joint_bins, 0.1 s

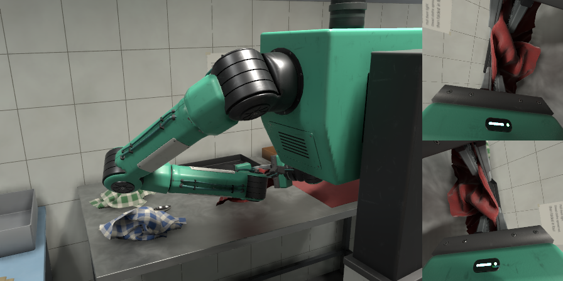R joints 54 41 -114 125 -43 -73 22, 461 -72 113, 89 38 -24, 27 -3 96, 15. L joints 52 29 -112 121 -38 -83 17, 462 13 110, 92 -32 -24, -26 -2 -97, 6. Torso joints 781. Base. Camera -508 642 567, 85 -46 -27, -48 -87 -3

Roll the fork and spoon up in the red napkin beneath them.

132 129 131 132 148 131 125 23 131 130 132 132 146 132 127 10 128 128 128 128
